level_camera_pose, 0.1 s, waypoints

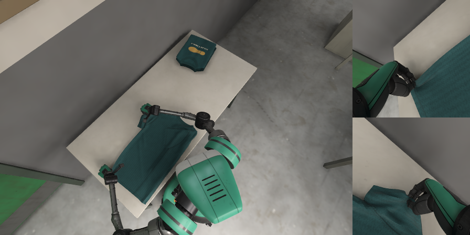R -236 1402 634, -4 100 3, -79 -5 62, 1, tips 16 43 122, 21 59 125, 4 59 124, -13 56 122, -28 58 110. L -468 1408 192, -3 100 2, 78 3 -62, 0, tips 17 -45 122, 21 -58 125, 5 -55 125, -13 -51 121, -28 -53 109. Base. Camera 2248, 0 92 40, 100 0 0
R441850408496600503421495562001t500500500i500500500m500500500r500500500l500500500 L383852298497600502578503438000t500500500i500500500m500500500r500500500l500500500 B500500500

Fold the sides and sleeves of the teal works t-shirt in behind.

R445843405498600501422498562000t501510495i500491497m500498499l500501500 L384850297494600504578507438000t503474486i499519492m500507497
